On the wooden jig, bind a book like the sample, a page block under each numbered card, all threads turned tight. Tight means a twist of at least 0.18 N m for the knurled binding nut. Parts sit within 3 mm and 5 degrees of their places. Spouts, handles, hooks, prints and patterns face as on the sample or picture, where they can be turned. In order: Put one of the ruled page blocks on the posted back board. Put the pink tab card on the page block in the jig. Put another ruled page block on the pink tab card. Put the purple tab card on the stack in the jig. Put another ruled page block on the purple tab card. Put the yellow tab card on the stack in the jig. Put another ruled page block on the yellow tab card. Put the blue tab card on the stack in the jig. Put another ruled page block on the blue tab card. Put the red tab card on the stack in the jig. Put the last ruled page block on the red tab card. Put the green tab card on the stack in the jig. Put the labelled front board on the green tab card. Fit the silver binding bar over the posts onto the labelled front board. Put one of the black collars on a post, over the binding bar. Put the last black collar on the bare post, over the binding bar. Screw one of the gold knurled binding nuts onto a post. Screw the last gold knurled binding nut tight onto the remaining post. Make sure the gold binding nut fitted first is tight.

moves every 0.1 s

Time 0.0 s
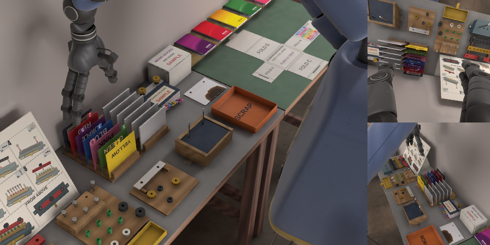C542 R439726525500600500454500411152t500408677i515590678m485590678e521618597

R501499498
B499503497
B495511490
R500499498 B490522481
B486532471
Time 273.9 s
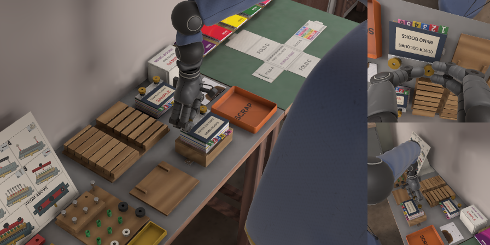C542 R501779560499600500448499415013t500480659i515516660m485515659e595659598

R500500498500550499500
R500500497500549499500
R500500497501549500500
R500500497501550500500e503512499
R500500497500550500500
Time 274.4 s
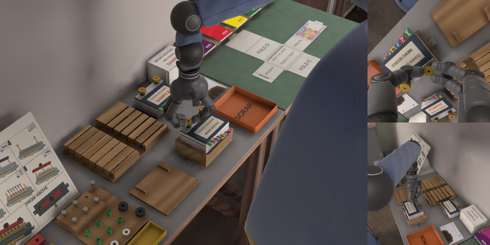C542 R501779560499600501401500487013t500480659i515516660m485515659e596664598

R500500497500550500500
R500500497500549500500e501512498
R500500497500549500500
R500500497500544500500e500500500
R500500497501536500500e494486501
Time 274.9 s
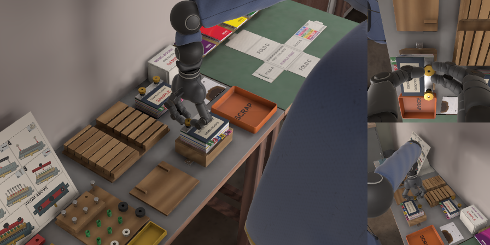C542 R501779560500600500426500567013t500480659i515516660m485516659e597668597

R499500497501523499500e491482501
R499500497500510500500
hold
hold
R500499499500500500500
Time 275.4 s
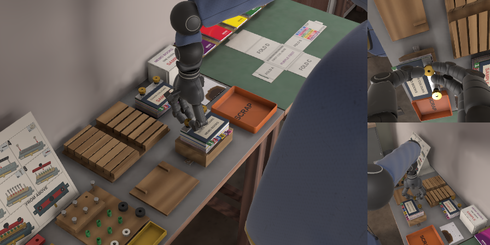C542 R501779560500600500442499581013t500480659i515516660m485516659e596663598

hold
hold
hold
hold
R500499499500500500500
hold
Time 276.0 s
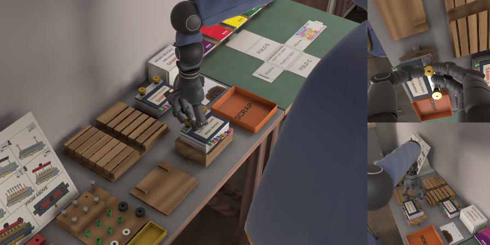C542 R501779560500600500443500582013t500480659i515516660m485515659e596664598

hold
hold
R500499498500499500500t500505498i500494497m500495497e498496500
R499500497500498499500t500501499i500499499m500499499e494491500
R499500497501497499500t500499500i500501500m500501500e493489500
R499500497500496500500t500497500i500502500m500503500e495490500
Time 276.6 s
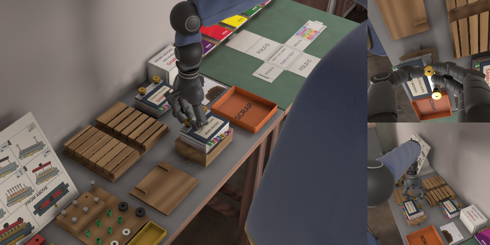C542 R501780560500600500441500580014t500479658i515516660m485516659e595660598

R500500498500488500500t500496500i500504500m500504500e497492500
R500499498500477500500t500494500i500507500m500506500
R500498499500464500500t500496500i500507500m500506500
R500498499500454500500t500498500m500505501e496489500
R499498499500449500500i500502500
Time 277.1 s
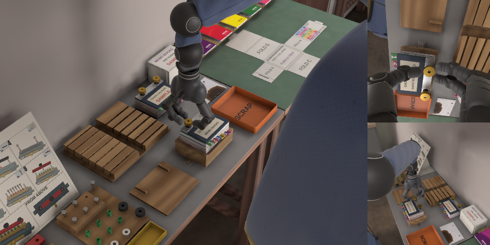C542 R501780559500600500410500543028t500473658i515524660m485523660e593655598

R499499499500448500500e496487500
R500499500500449500500t500501500
R500499499500449500500
R500498499500449500500
R499498499499451500500
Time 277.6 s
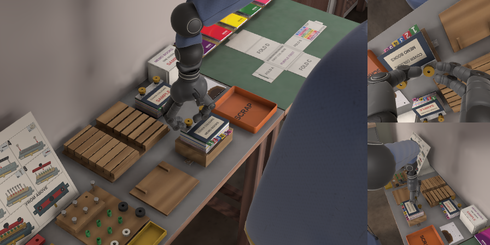C542 R501780560500600501412500453028t500474658i515525660m485525660e591649598

R500499498499455500500
R500499498500455500500
R499498498500452500500
R499498499500449500500e493487498
R500499499500448500500
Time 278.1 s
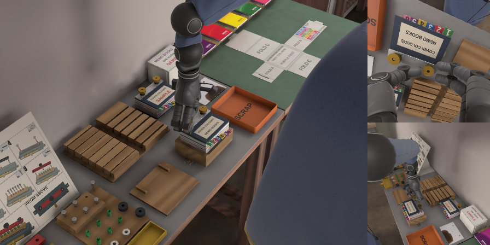C542 R501780559500600500478500403028t500474658i515525660m485525660e588644597

R499499499500449501500e494485498
R500499499500448501500
R500499499500448500500e491484497
R500499498500448500500
R499498498500448500500e490484496
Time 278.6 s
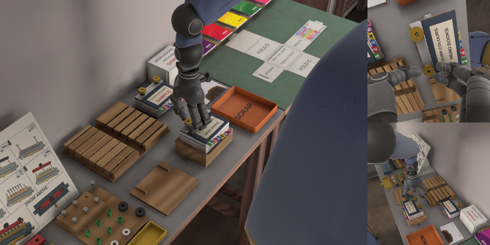C542 R500780559500600500565500424028t500474658i515525660m485525660e584635596

R500499498500449500500
R500498498500449500500e490483495
R500498499500448500500
R500498499500448500500
R500498498499449500500e489484494
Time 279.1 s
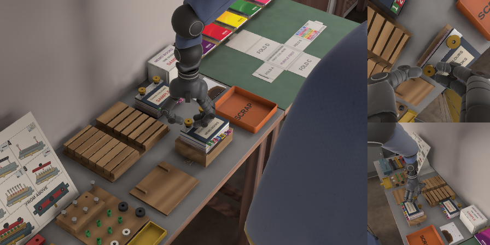C542 R500780559500600500600500507028t500474658i515525660m485525660e578626593

R500499498499449500500
R499499499500449501500
R500499498500448500500e486484492
R501498499500448500500
R500498499500448500500e485482490
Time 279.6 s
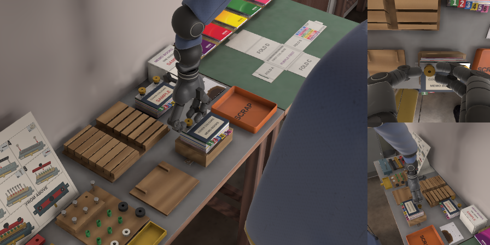C542 R501780559501600500554500584028t500474658i515525660m485525660e571617588

R501499498500449500500
R500498498500449500500t500501500i500498500m500498500
R500499499500455500500t500505500i500495500m500495500e495495497
R500499500500465500500m500495500e508508506
R500499499499479500500t500504500i500495500m500495500e513517510
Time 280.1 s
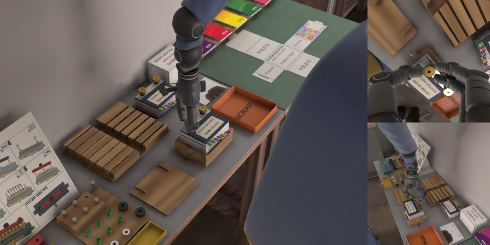C542 R501780559500600500475500597021t500478659i515521660m485521660e567612585

R501499499500491500500t500498500i500495500m500495500e512516509
Ri500495500m500495500
Ri500495500m500495500
Rt500502499i500499499m500499499
Rt500506498i500497498m500497498
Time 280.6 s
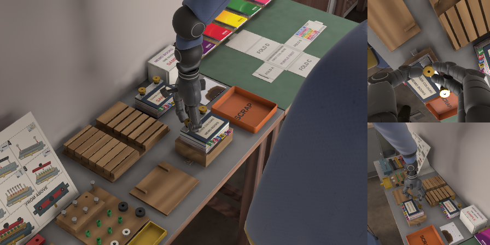C542 R501780560500600500467500594017t500476658i515516660m485516661e570615588

Rt500509496i500494496m500494496
R500499498500508500500t500508496i500493496m500493496e505509504
R499499498500519500500t500508496i500492496m500492496e517525512
R500498498500533500500t500507498i500492497
R500498498500544500500t500508497
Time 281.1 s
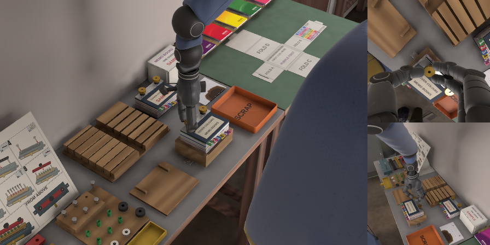C542 R501780559500600500492500600014t500480657i515516660m485516660e576622591

R499499498501550500500m500492496
R499499498501552500500i500492496
R499499498500552500500
R499499498500551500500
R499499498501551499500e509518505
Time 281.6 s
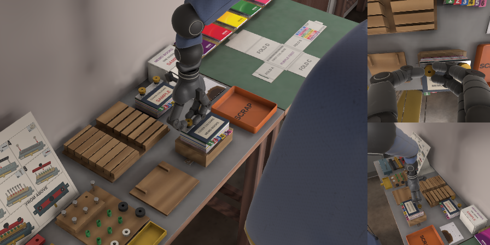C542 R501780559500600499574501567014t500480658i515516660m485516660e583632595

R499499498501552499500
R499499498500552500500
R500499498500551500500e509516503
R500499498501551499500
R499499498501551499500
